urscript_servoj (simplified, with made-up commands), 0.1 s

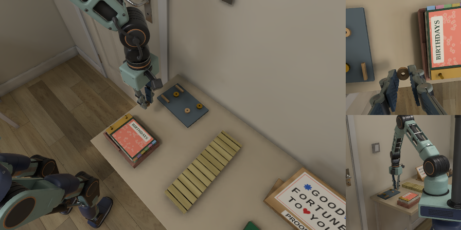R joints 39 45 -9 99 11 36 -128, 390 -366 128, 1 0 -100, -96 29 -1, 20. Torso joints 423. Base. Camera 56 -579 676, 49 17 -86, 35 -94 2
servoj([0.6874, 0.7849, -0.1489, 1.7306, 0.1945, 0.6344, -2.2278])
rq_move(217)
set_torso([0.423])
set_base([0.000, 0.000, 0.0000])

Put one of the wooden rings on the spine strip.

servoj([0.7337, 0.6858, -0.0997, 1.9081, 0.1413, 0.5622, -2.3750])
rq_move(231)
